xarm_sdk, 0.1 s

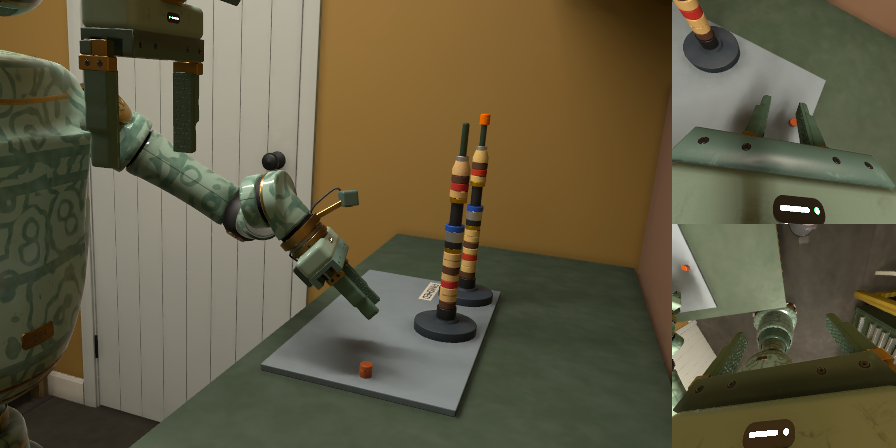R 462 -192 360, 0 0 -100, 0 -100 0, 110. L 594 162 109, 72 13 -68, 18 -98 0, 36. Base. Camera 764 -660 428, -26 94 -24, 96 28 6
right.set_servo_cartesian([461.9, -191.9, 359.7, 180.0, 0.1, 0.0])
right.set_gripper_position(850)
left.set_servo_cartesian([593.6, 162.3, 108.8, -179.8, -46.8, 10.3])
left.set_gripper_position(280)
base.move(0.0, 0.0, 0.0)

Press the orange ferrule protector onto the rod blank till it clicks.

right.set_servo_cartesian([461.8, -191.6, 359.8, 180.0, 0.0, 0.0])
left.set_servo_cartesian([593.0, 135.4, 77.2, -179.9, -46.8, 10.0])
base.move(-0.1, -0.1, 0.0)
